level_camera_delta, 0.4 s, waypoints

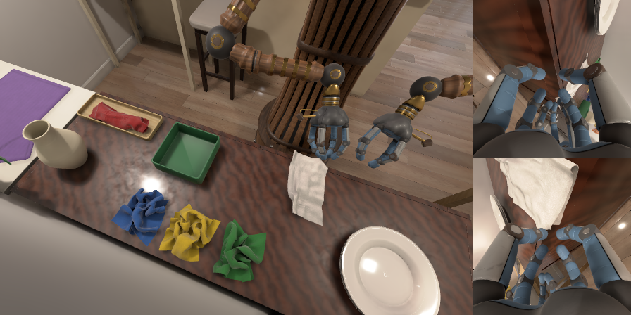R 354 732 402, 3 64 -77, 68 55 48, 31, tips 0 -25 178, 25 0 178, 0 25 177, -25 0 177. L 488 707 369, -49 64 -59, 26 -54 -80, 43, tips 0 32 178, 31 0 179, 0 -31 179, -32 0 179. Base. Camera 745, 2 88 47, 100 -2 0

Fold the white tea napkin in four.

R512503477500500500503t500499501i503500502m500502502r498500502 L516499494500499500501i500500500m500501500r500500500 B500500500
